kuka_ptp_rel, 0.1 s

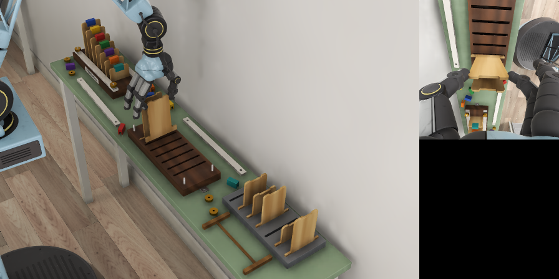R joints -14 23 -19 125 13 34 162, 579 -20 197, 1 0 -100, -100 -6 -1, 76, tips 0 -52 176, 30 95 176, 0 48 177, -30 95 176. Torso joints 569. Base. Camera -60 -1420 1284, 40 66 -63, 86 -51 0

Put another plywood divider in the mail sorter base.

PTP_REL {A1 0.04, A2 0.08, A3 0.02, A4 -0.08, A5 0.04, A6 0.04, A7 -0.05}
GRIP(61.6)
